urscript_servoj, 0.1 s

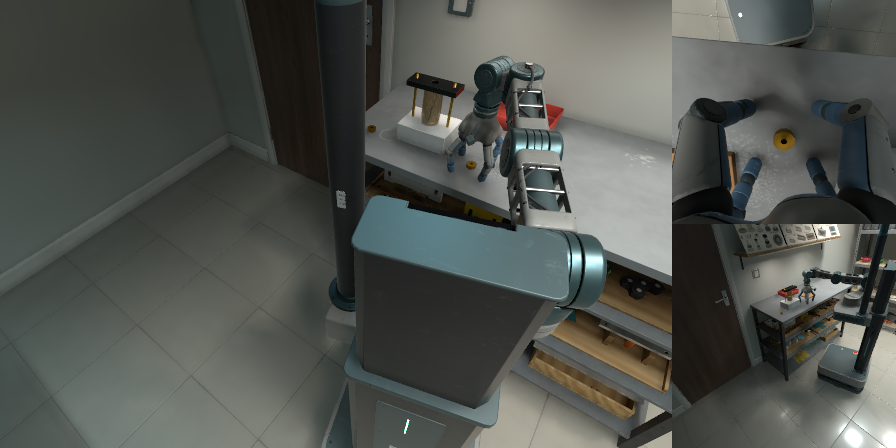R joints 119 -128 79 11 -47 90 23, 490 -10 878, 0 0 -100, 84 55 0, 103, tips 0 -62 157, 61 0 157, 0 61 157, -61 0 157. Torso joints 577. Base. Camera -452 12 1564, 63 28 -73, 36 -93 -5
servoj([2.0841, -2.2384, 1.3769, 0.1955, -0.8268, 1.5720, 0.4001])
rq_move(91)
set_thumb([0.000, -0.062, 0.157])
set_index([0.061, 0.000, 0.157])
set_middle([0.000, 0.061, 0.157])
set_ring([-0.061, 0.000, 0.157])
set_torso([0.577])
set_base([0.000, 0.000, 0.0000])

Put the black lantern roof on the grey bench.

servoj([2.0761, -2.2329, 1.3697, 0.2027, -0.8230, 1.5720, 0.3990])
rq_move(90)
set_thumb([0.000, -0.061, 0.157])
set_base([0.000, 0.000, -0.0002])
